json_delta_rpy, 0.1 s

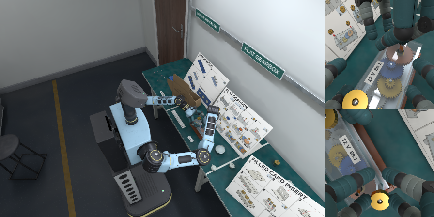R 557 -51 99, 7 12 -99, 87 -49 0, 7, tips 19 -12 129, 19 10 129, -19 18 131, -19 -18 131. L 535 18 88, 38 -76 -53, -90 -44 0, 75, tips 19 45 131, 19 -46 131, -19 -40 132, -19 40 132. Base. Camera -24 -658 1259, 24 60 -76, 91 -42 -4

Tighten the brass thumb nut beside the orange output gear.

{"right": {"position": {"x": -3.0, "y": 0.4, "z": 0.5}, "rotation": {"roll": 0.1, "pitch": 0.1, "yaw": 10.3}, "grip": 0.22, "thumb": {"thumb_x": 0.0, "thumb_y": -2.1, "thumb_z": 0.1}, "index": {"index_x": 0.0, "index_y": 2.2, "index_z": 0.4}, "middle": {"middle_x": 0.0, "middle_y": 2.0, "middle_z": 0.5}, "ring": {"ring_x": 0.0, "ring_y": -2.1, "ring_z": 0.5}}}
